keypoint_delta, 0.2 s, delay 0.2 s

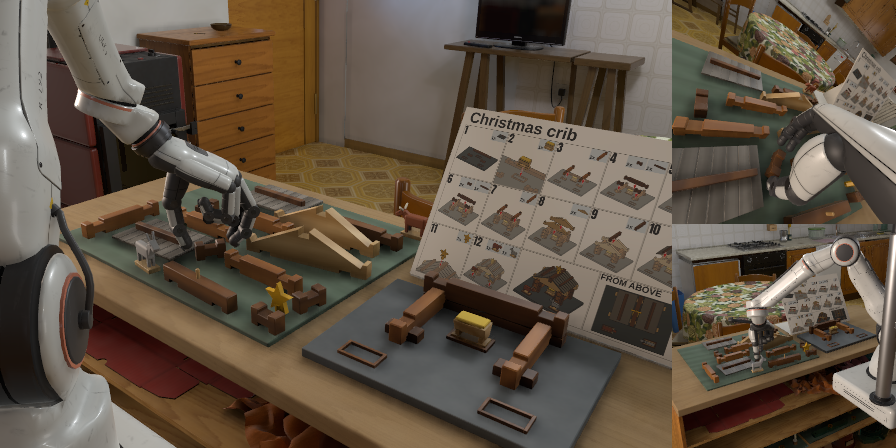R -214 453 1001, 0 100 1, 94 0 33, 61, tips 21 25 177, 34 107 178, 9 107 178, -14 57 93, -30 55 84. Base. Camera 502, 0 39 92, 100 -1 0

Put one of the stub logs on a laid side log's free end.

R499513500513499504488499496t500507500i500493500m500495500r500500499l501500499 B500500500
